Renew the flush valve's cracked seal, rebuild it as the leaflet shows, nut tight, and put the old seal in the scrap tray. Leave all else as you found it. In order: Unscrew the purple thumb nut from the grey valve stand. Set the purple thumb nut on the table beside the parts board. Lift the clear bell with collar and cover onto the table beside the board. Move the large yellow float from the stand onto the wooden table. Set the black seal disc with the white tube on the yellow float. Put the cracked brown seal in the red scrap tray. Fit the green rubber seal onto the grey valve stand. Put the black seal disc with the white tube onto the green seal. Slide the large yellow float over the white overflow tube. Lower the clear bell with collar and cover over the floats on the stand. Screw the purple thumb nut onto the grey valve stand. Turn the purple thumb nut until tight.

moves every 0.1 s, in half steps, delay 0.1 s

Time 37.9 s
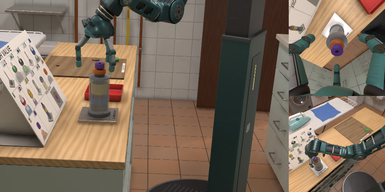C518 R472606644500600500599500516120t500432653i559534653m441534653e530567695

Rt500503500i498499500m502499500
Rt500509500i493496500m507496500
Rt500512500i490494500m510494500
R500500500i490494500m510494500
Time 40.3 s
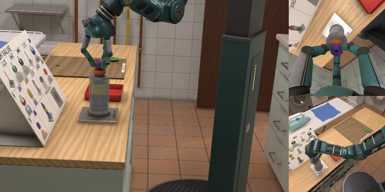C518 R472606644500600500599500516026t500478652i518510653m482510653e530567695

R500494500
hold
hold
hold
R500486500
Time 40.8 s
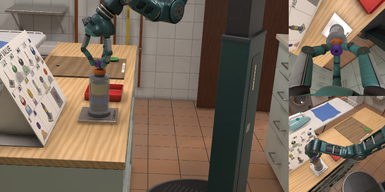C518 R472605644500600500599500516026t500478652i518510653m482510653e530567695

R498472501
R497470511500502500500
R496482525500508500500
R493502558500516500500
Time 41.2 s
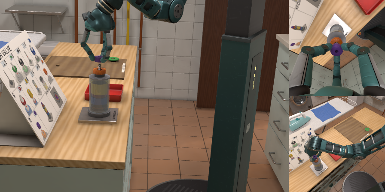C518 R471600646500600500599500515025t500478652i518510653m482510653e530566694

R488522586500522500500
R487536603499526498500
R487540608500528500500
R486542606500528500500
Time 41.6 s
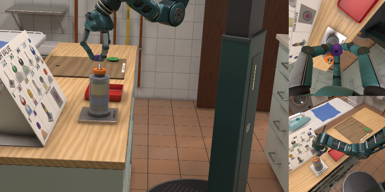C518 R469605663500600499600500499025t500478652i518510653m482510653e532571703

R486544606502528499500i481491490m519490490
R486544606502526499500i481491490m519490490
R485544604501526502500i481491490m519491490
R485544604501528502500i481491490m519491490
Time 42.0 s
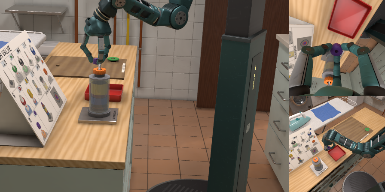C518 R466614685501600499598499479025t500478652i518510653m482510653e536576714

R486546606503528501500i481491490m519491490
R488544605502528499500i481491490m519491490
R488544605500526500500i481491490m519491490
R487544603501526502500i481491490m519491490
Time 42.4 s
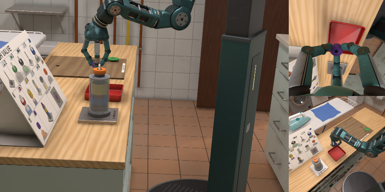C518 R463624707501600499592499460025t500478652i518510653m482510653e540578722

R486546606501528502500i481491491m519491490
R485548604501528502500i481491491m519491490
R486550601503526501500i481491490m519491490
R487556592503524501500i481491490m519491490
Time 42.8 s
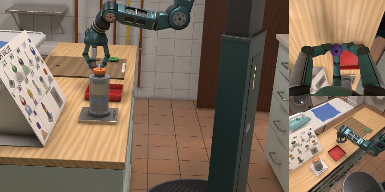C518 R461634729500600499582499443025t500478652i518510653m482510653e541578727

R489562579501520502500i481491490m519491490
R494564548501512502500i481491490m519491490
R498558520i481491490m519491490
R499542503i481491490m519491490
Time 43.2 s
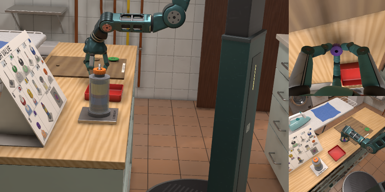C518 R459647743500600499575499433025t500478652i518510653m482510653e537577730

R500524500i481491490m519491490
R499510498500502500500i481491490m519491490
Ri481491490m519491490
R500502500500500500500i481492491m519491491
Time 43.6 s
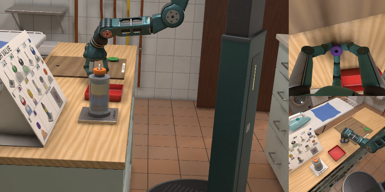C518 R459651743500600500574500433025t500478652i518510653m482510653e536577731

Ri481492491m519491491
Ri481492491m519491491
Rt500509496i486494493m515493493
Rt500503499i495498498m505498498
Rt500499500i501500500m499500500
Rt500499500m499501500
Rt500498500i501501500m498501500
Rt500498500i502501500m498501500
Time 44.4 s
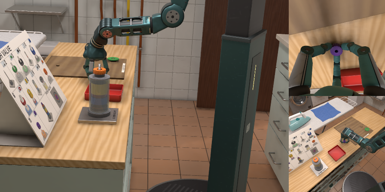C518 R458651743500600500574500433029t500476652i519511653m481511653e536577731

Rt500494500i507504500m494504500
Rt500489500i513508500m487507500
Rt500485500i519511499m481511499
Rt500483500i523513498m477513498
Rt500483500i525515497m475514497
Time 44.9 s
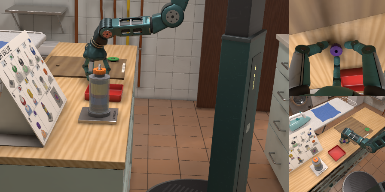C518 R459651743500600500574500433053t500464652i530517652m470517652e536577731

Rt500487500i516509499m484509499
Rt500492500i503502501m497502501
Ri495497502m505497502
Rt500499500
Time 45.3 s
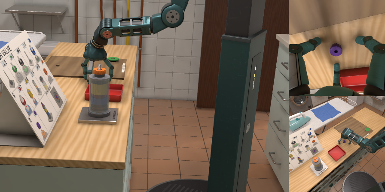C518 R459651743500600500574500433098t500447652i551530651m449530651e536577731

Ri496498501
Rt500502500i497498501m503499501
hold
R499498498
R500484500i498499500m502499500
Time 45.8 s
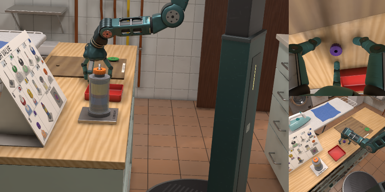C518 R459651743500600500574500433089t500447652i546526653m454526653e536577731

R499464498m501500500
R501438490500498500500i500500499
R503420477500494500500i501500500m499500500
R507418454500486500500
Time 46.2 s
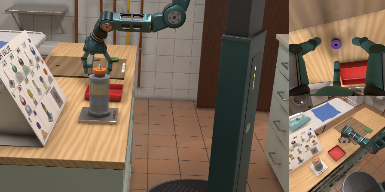C518 R459642742500600500575500434087t500448652i544526652m455526653e537577730

R510426431500480500500
R511438417499478498500
R510444408499476498500
R510450403499474498500
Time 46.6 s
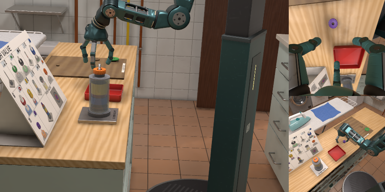C518 R461627727500600500583500445088t500448652i545526653m455526653e540578728

R512452402500472500500
R512454402500472500500
R513454404499474498500
R513456404499474498500
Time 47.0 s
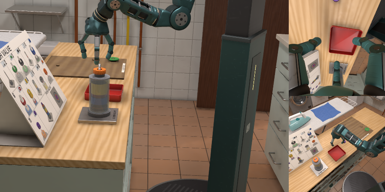C518 R463617707499600501593501462088t500448652i545526653m455526653e540578723

R512454402499474498500
R514456401499474498500
R512456400497474499500
R512462400497472499500
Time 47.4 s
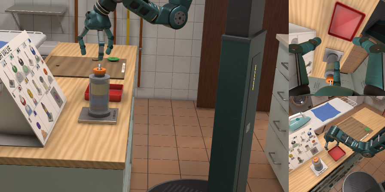C518 R466608686500600500598500480088t500448652i545526653m455526653e536576716

R512466400499472498500
R513472397500474500500
R515478396500476500500
R515488396500476500500
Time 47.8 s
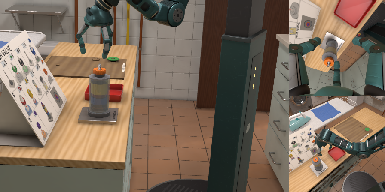C518 R469601665500600501600500499088t500448652i545526653m455526653e532572706

R514496399497476499500
R510502419497482499500
R508504447498488501500
R504504475
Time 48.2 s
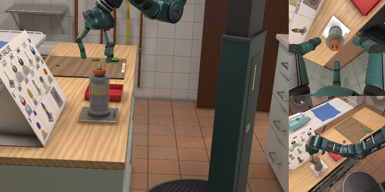C518 R471600646500600500599500514088t500448652i545526653m455526653e529567695

hold
R500498500
hold
R500502500
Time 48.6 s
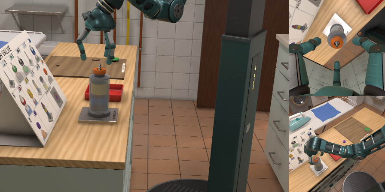C518 R472600644500600500599500516088t500448652i545526653m455526653e530566694

R500516500
R500532500
R501558502499500498500
R501578502
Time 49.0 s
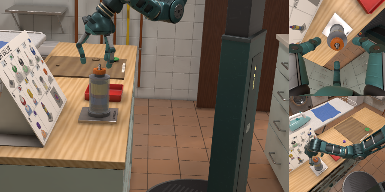C518 R472605644500600500599500516088t500448652i545526653m455526653e530567694

R501586502
R498576501
R500556500
R500536500
